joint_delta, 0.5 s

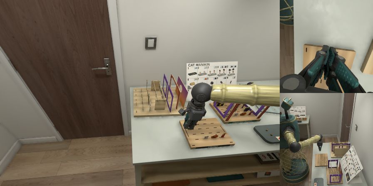R joints 134 72 38 133 -87 -75 -22, 516 -350 111, 0 0 -100, 97 -23 0, 2. Torso joints 612. Base. Camera 136 -15 674, 78 -13 -61, -16 -99 0

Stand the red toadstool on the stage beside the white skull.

R517595452525432465378498 B500500500
